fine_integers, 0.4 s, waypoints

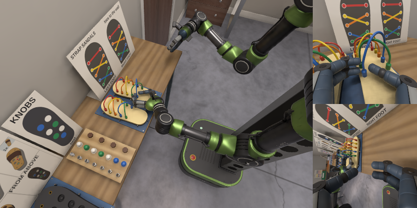R 537 -173 954, 45 69 -57, 10 -67 -74, 27, tips 0 -22 129, 12 22 131, -12 22 130. L 605 107 874, 95 -24 -18, -27 -95 -18, 15, tips 0 16 129, 12 -16 131, -12 -16 131. Base. Camera 359 503 1586, 16 -46 -87, -93 -37 3
53703,-17294,95355,-22298,1206,-5828,2702,0,-2247,12940,1151,2163,13082,-1151,2167,13038,60539,10734,87370,23233,-5038,19893,1485,0,1562,12914,1151,-1615,13063,-1152,-1650,13065,0,0,0

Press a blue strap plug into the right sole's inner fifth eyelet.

53631,-17287,95431,-22292,1202,-5840,2734,0,-2288,12960,1151,2171,13074,-1152,2176,13031,58763,11190,87828,23178,-5006,19946,4041,0,2861,12956,1152,-2873,13071,-1151,-2884,13055,-6,-7,0
